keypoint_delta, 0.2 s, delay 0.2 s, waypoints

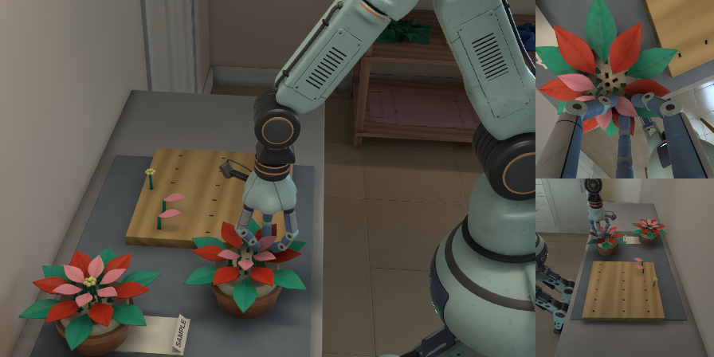R 15 842 976, -4 100 -1, 88 4 47, 24, tips 0 -21 147, 17 10 146, -17 10 146. Base. Camera 976, 1 59 81, 100 -2 0

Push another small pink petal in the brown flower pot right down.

R500508499508501504500499500t500501500i500500500m500500500 B499500500
